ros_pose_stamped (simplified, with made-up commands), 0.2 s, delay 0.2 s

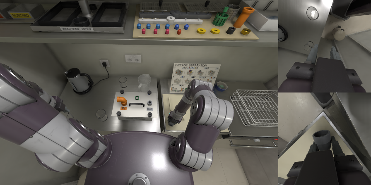R 321 -263 15, 0 0 -100, 50 86 0, 44. L 216 401 361, 1 0 -100, -99 -16 -1, 44. Base. Camera 12 2 904, 55 2 -83, 3 -100 0
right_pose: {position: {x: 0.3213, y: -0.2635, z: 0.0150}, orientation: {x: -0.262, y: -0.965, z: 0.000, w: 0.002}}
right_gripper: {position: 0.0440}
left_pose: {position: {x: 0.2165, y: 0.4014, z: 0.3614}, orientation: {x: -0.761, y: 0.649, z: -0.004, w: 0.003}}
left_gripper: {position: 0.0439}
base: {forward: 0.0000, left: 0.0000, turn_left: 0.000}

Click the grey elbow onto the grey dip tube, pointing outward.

right_pose: {position: {x: 0.3228, y: -0.2615, z: 0.0516}, orientation: {x: -0.283, y: -0.959, z: 0.000, w: 0.003}}
right_gripper: {position: 0.0340}
left_pose: {position: {x: 0.2168, y: 0.4012, z: 0.3614}, orientation: {x: -0.761, y: 0.649, z: -0.004, w: 0.003}}
base: {forward: 0.0000, left: -0.0001, turn_left: 0.000}
